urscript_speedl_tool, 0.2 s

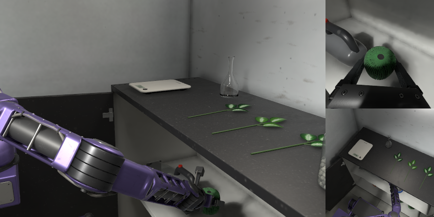R 169 616 968, 44 53 73, 86 0 -52, 71. Camera 712, 0 28 96, 100 0 0

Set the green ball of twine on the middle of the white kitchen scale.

speedl(in_tool([-0.017, -0.113, -0.125, 0.11, -0.04, -0.07]), a=5)
rq_move(58)
